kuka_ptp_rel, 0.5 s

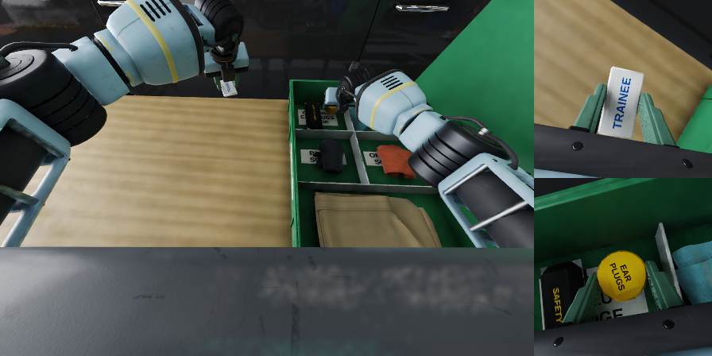R joints 94 16 -72 36 -126 50 28, 785 -253 44, 58 -3 -81, -4 -100 1, 52. L joints 112 13 -86 60 -116 82 66, 705 120 185, 43 14 -89, 31 -95 0, 39. Torso joints 440. Base. Head 0 58. Camera 164 0 518, 53 0 -85, 0 -100 0

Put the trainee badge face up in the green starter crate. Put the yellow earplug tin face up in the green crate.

R: PTP_REL {A1 -0.77, A2 -1.50, A3 0.05, A4 -3.16, A5 0.29, A6 -2.00, A7 -1.26}
R: GRIP(48.7)
L: GRIP(35.4)
